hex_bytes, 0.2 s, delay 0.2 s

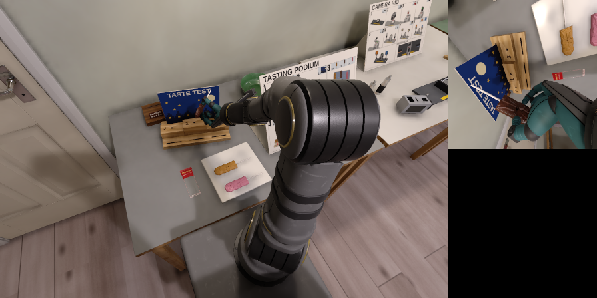R -74 499 503, -77 -4 64, -16 98 -14, 17, tips 14 18 91, 14 58 92, 5 38 53. Base. Head -23 55. Camera 722, 0 82 57, 100 0 0

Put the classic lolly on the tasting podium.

8348178AE88C9C1A7EF8A800800800800800800800800800800800800800800
